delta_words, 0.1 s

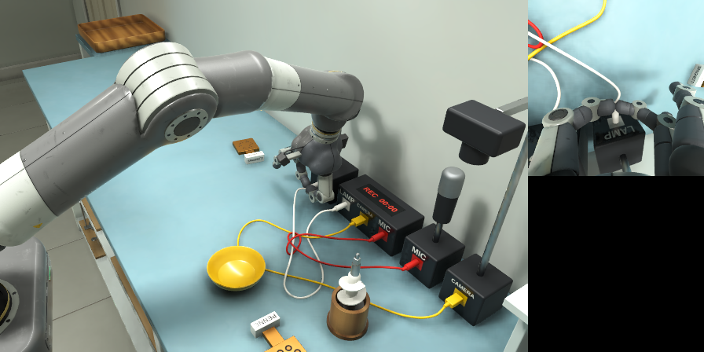R 100 653 886, -12 96 24, -43 -27 86, 0, tips 0 -13 158, 30 97 175, 0 9 160, -30 97 176. Base. Camera 689, 0 57 82, 100 0 0

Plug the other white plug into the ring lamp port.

R left 2 near 1 tipaway 0 open 10t500492501i500522487m500510500r500521487
